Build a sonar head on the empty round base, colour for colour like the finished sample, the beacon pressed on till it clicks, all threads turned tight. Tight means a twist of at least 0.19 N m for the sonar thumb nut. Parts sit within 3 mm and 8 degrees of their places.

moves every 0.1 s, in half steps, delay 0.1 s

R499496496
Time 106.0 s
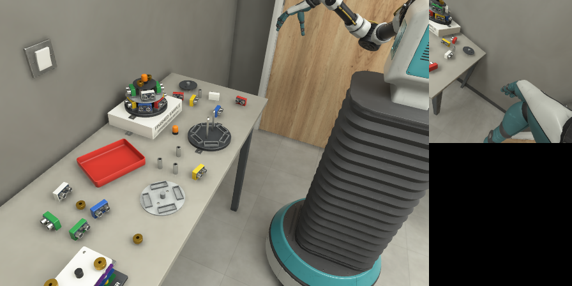C539 R595616613500600500407500537096t515488623i521606624m504606625r487607622l472604602e685611597

Rm500498500
Ri498500500m500481499r500489501l500498501
Ri496500500m500456485r500458494l502476507
Ri495500500m502445462r502437467l506446496
Rm502460457r503450448l507440468
Ri498500500m502483470l505463455
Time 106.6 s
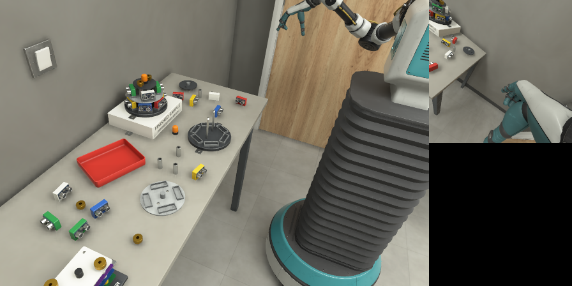C539 R596616613500600500407500537076t515488623i517605624m505552598r489549602l476561605e686611597

Rr501497480l501490465
Rm500499494l500500486
Rm500500495r500501495l500501494
R499502504500502500500
R502518524502508500500r500500498
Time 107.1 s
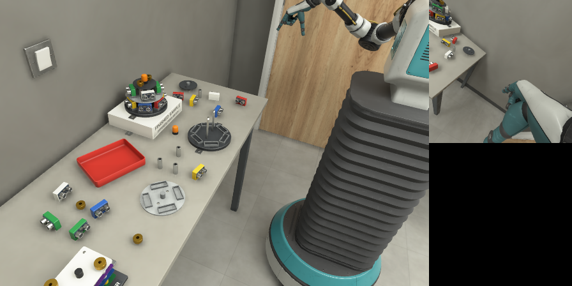C539 R596616613500600500407500537072t515488623i515605624m506543576r490540569l478538562e686611597

R508542558505516497500r500500499
R520568590511524495500
R535586609517530492500
R548586604518528489500
R547572583518520489500
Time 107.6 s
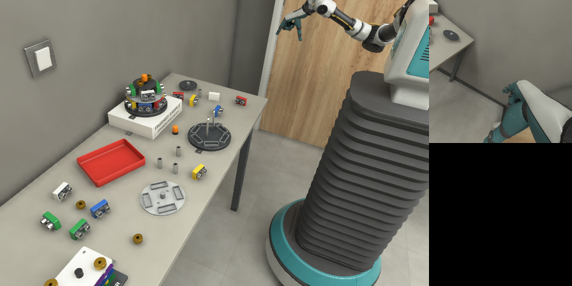C539 R599630630504600506414500552072t515488623i515606624m506543574r490540566l479539560e690613595

R533542552513512493500
R515516521507506496500
hold
hold
hold
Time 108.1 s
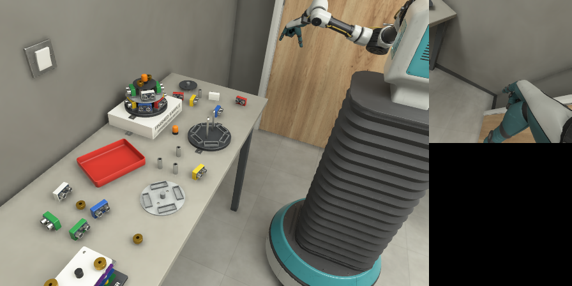C539 R607640643510599514420500560072t515488623i515606624m506543574r490540566l479539560e693614594

hold
hold
R499494496
hold
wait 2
R491496513500498500500t500505501i500495501
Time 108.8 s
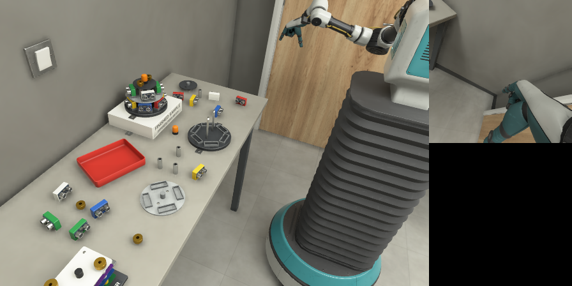C539 R607640643511598514420500560072t515488623i515606624m506543574r490540566l479539560e693614594

R479496532500496500500t500512501i500489501
R465498550500496500500t500513501i500487501
R459498559500494500500t500513500i500486500
R462498555502494500500t500505501i500494501
R471496542502496500500t501522499i501478499m500500498r500501498l500500498
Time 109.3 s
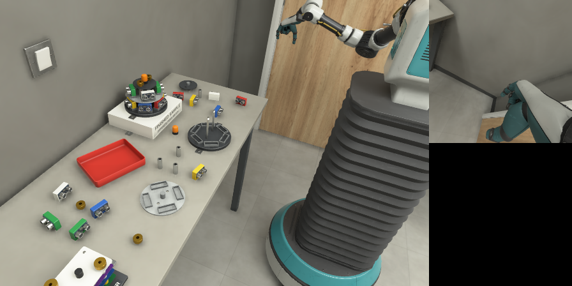C539 R601640652510599513418501558050t515502624i515590625m506543574r490540566l479539560e680618592

R485496522t500507500i500493500m500501500r500501500l501500500
Rt501521497i501480497m500500498r500500498l501500498
Rt499492500i499510500m500500501r500500501l500500501
hold
hold
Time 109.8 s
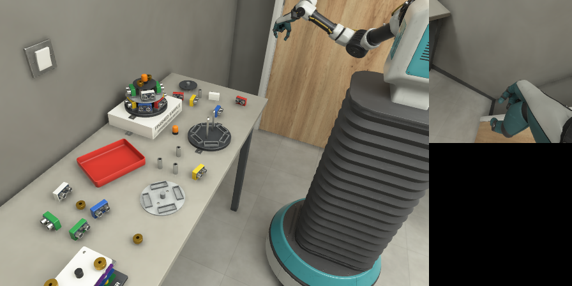C539 R597640658510598514417500556022t516520624i516572625m506543573r490540565l479539558e672618592

hold
B500501501
B504506507
B509515520
B516526535
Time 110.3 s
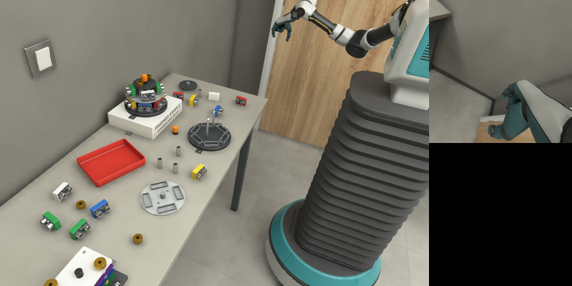C539 R595640658510599514417500555042t515508625i515585625m506544574r490541566l478539560e670618591

B521536547
R488496493 B526544557
B529551566
B530554571
B530556573
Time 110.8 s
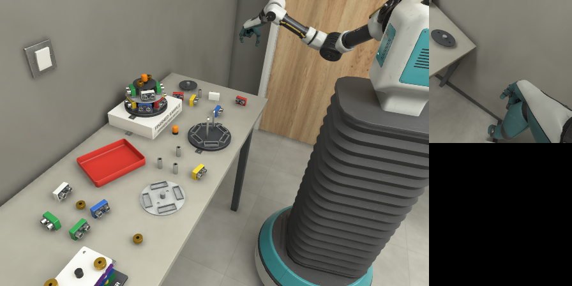C539 R545640625507598516408500539042t515508625i515585625m506544574r490541566l478539560e632618575

B530555572
B529552568
B526546561
B522538551
B516528537
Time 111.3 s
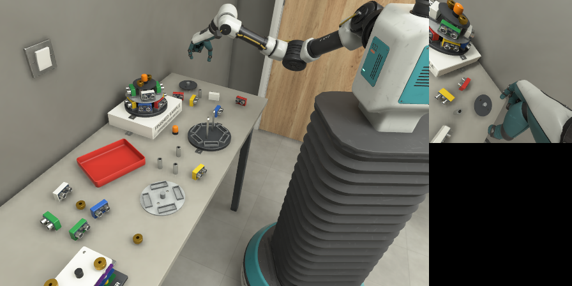C539 R489640567503598517401501514042t515508625i515585625m506544574r490541566l478539560e587618541

B511518524
hold
hold
hold
hold
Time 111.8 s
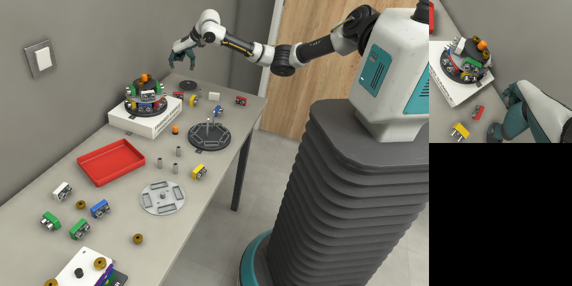C539 R476640548502598518400500506042t515508625i515585625m506544574r490541566l478539560e575617529

hold
hold
hold
hold
hold
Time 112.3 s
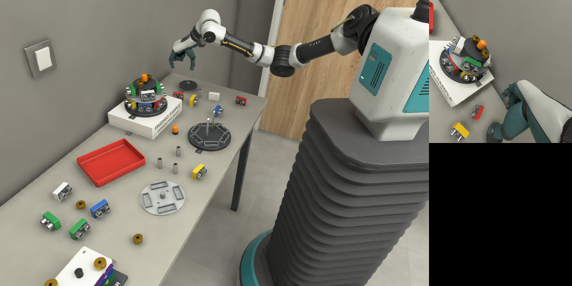C539 R476640547501598518400500506042t515508625i515585625m506544574r490541566l478539560e574618528

hold
hold
R495510503
R488528511500498500500
R482552519
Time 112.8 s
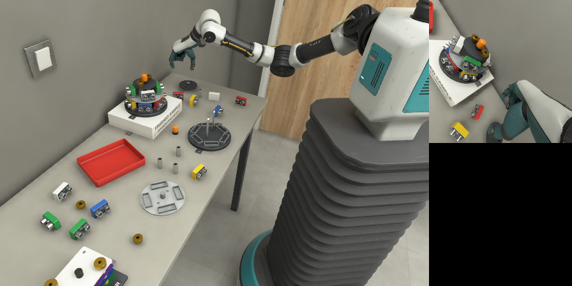C539 R476641548501598517400500506042t515508625i515585625m506544574r490541566l478539560e574618528

R479570522500498502500
R486584512
R497586503
R503574497
R503556497
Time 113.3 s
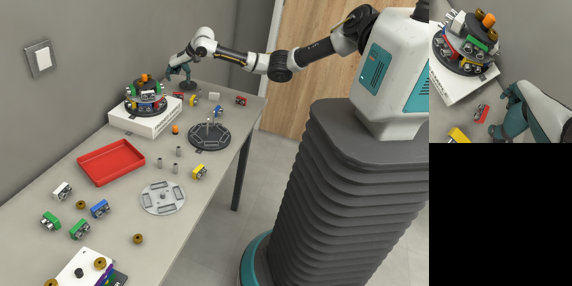C539 R471660552501599517400500505042t515508625i515585625m506544574r490541566l478539560e572621522

R504530499
hold
hold
hold
hold
hold
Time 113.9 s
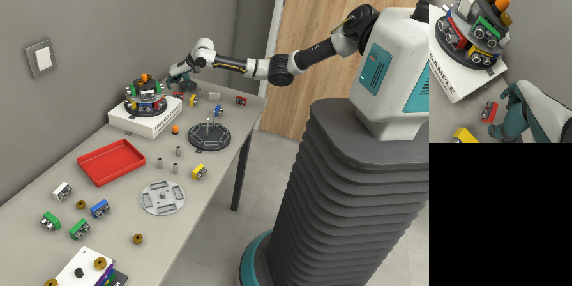C539 R472668552501598517400500505042t515508625i515585625m506544574r490541566l478539560e572623520

hold
R504494499
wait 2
R501496498
hold
R501502498500494500500
R502512501500486500500
R503522503500484500500
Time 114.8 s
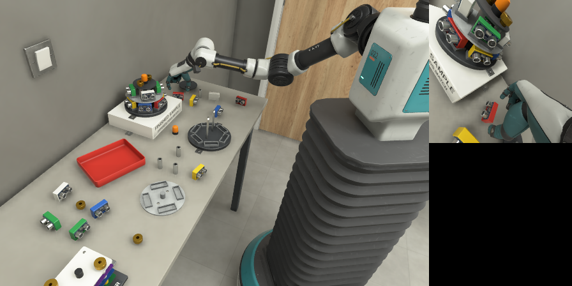C539 R472668552501598517400500504042t515508625i515585625m506544574r490541566l478539560e572623520

R502530501
R501530498
R501522496
R503512497
hold
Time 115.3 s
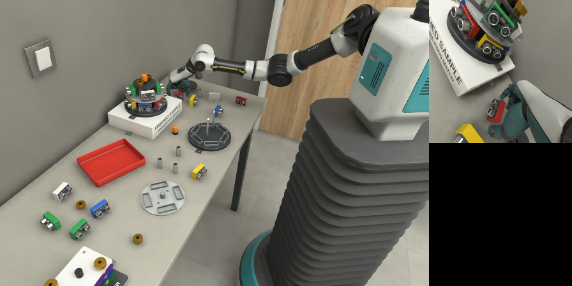C539 R471676552499599517400500497042t515508625i515585625m506544574r490541566l478539560e571623519

R504498499
hold
hold
Rt500505500i500495500
hold
Ri500495500
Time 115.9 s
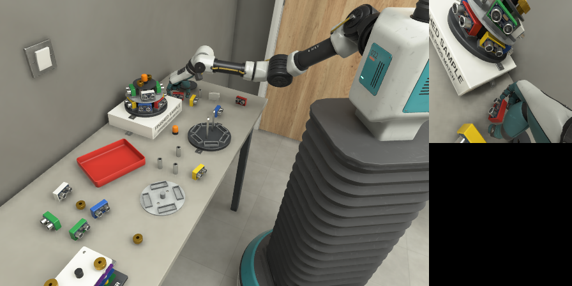C539 R472677553499599517400500497038t515510625i515583625m506544574r490541566l478539560e571623518

Rt500503500i500495500
Rt500503500i500495500
Rt500503500i500495500
Rt500504500i500495500
Rt501500500i500498500
Rt501504499i501496499
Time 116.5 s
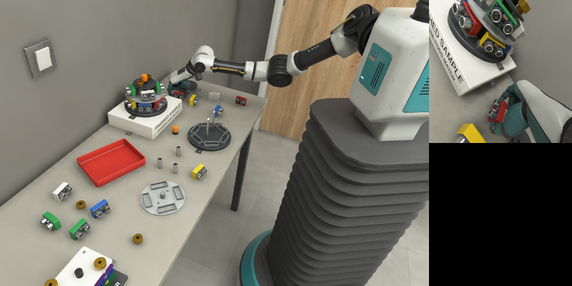C539 R472677553499599517400500497030t514515625i515576625m506544574r490541566l478539560e571623518

Rt501508499i501492499m500500497r500500497l501500498
R502492500t500512498i501489498
R503478497m500500497r500500497l501500497
R506460492500498500500t501513498i501489498m500500497r500500497
R516442480500492500500i501488498m500500497l501500497
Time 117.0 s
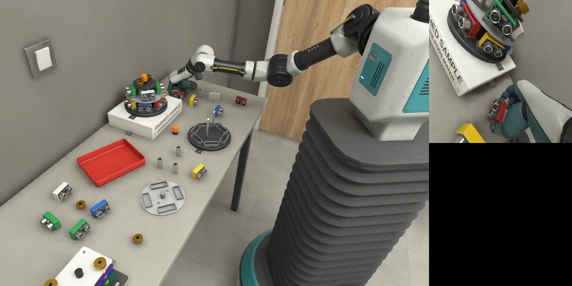C539 R472675553499599517400500497028t515516624i515574625m506544571r490541563l479539557e571623519

R526428465500484500500t501512499m500500497r500500497
R542420444500474500500m500500497r500500497l500500498
R554420425500468500500m500500497l500500498
R563426411500462500500m500500497r500501497l500500498
R567434403498458499500
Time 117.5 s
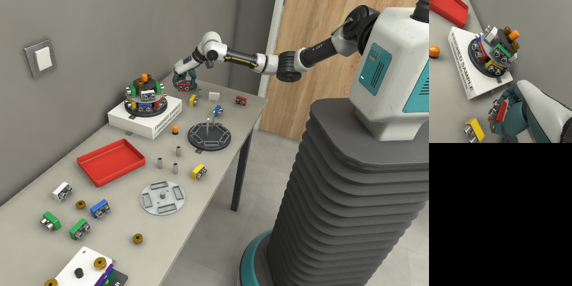C539 R479658542496598518402500480028t515516624i515574625m506544566r491540559l479539554e583623529

R570442399498454499500m500501498r499501498l500501499
R572450398498454499500
R573460396500454498500
R573468394498454499500r500502499l500501499
R572476392498452499500
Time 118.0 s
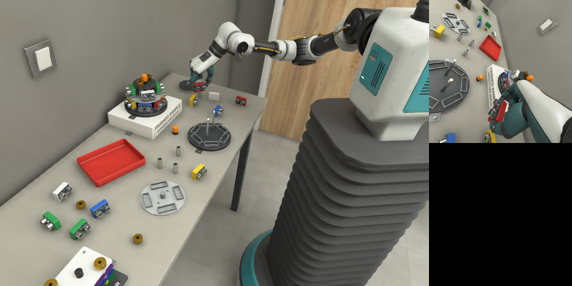C539 R497645517490598515417500445028t515516624i515574625m506545563r490541557l479540552e597612544

R572486392498452499500
R572504392498452499500
R569524397498454499500
R560552409500460498500
R548576427500468500500
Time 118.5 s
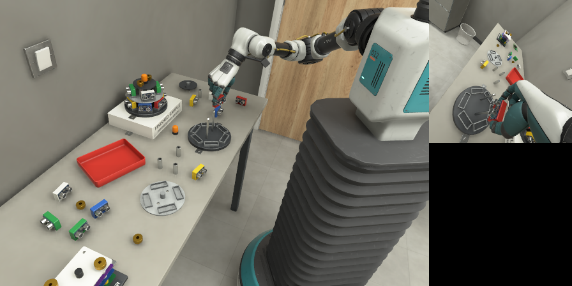C539 R516644490485598509447500415028t515516624i515574625m506545563r490543556l478541551e602615543

R529586452500480500500
R515586476500490498500
R504570491
R500550498500500500500
R500526500
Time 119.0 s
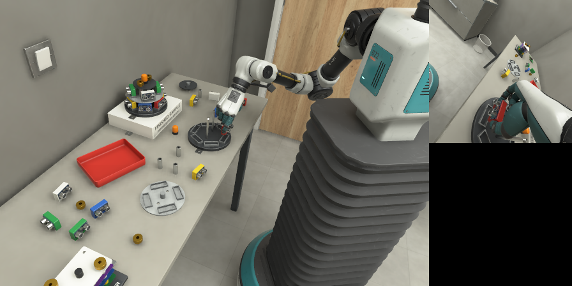C539 R523665480485599507462500408028t515516624i515574625m506545563r490543556l478541551e611637520

hold
hold
hold
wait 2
R495498497
hold
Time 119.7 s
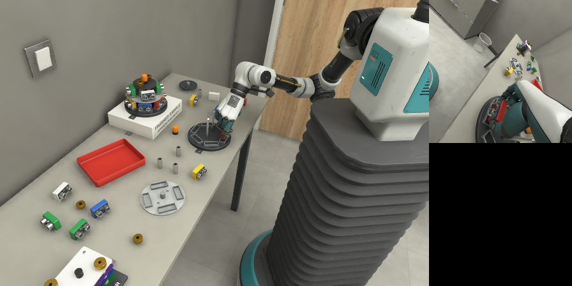C539 R523669480484599507461500408028t515516624i515574625m506545563r490543556l478541551e612638518

hold
hold
R499502502492496494500
R498506507486494487500
R496506507484494485500
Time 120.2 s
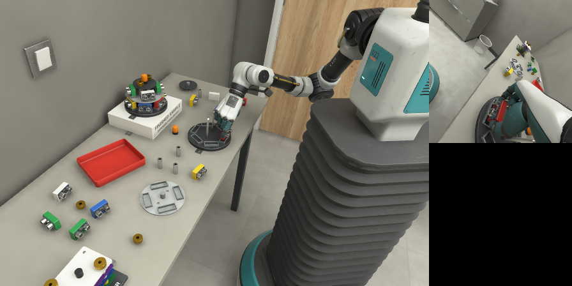C539 R522669480487599503463498407028t515516624i515574625m506545563r490543556l478541551e611638519

R495504503487498489500
R496502501492500494500
R500502498
R500502502
R499500504
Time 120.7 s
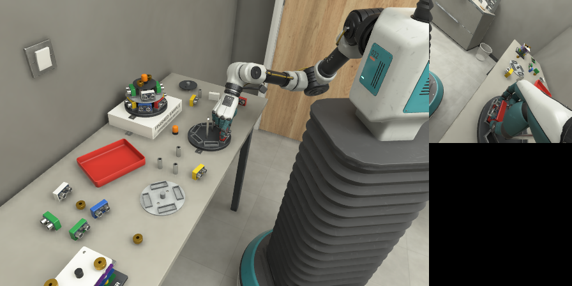C539 R522671481494600495464493407028t515516624i515574625m506545563r490543556l478541551e607634524

R500500502508500506500
R503504495514500513500
R508508492516500515500t499511498l500501500
R508508490516500515500
R506506490513500511500
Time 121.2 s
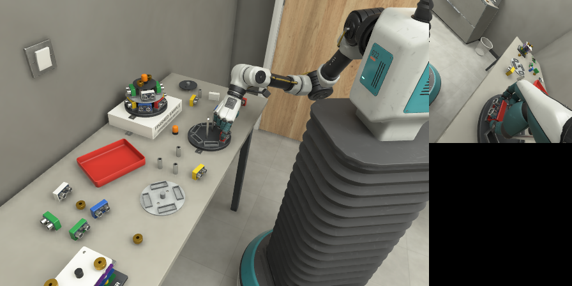C539 R522672481486599504464498407028t515517624i515575625m506545563r490543556l478542551e611637521

R504504493508500508500
hold
hold
hold
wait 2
R501500498
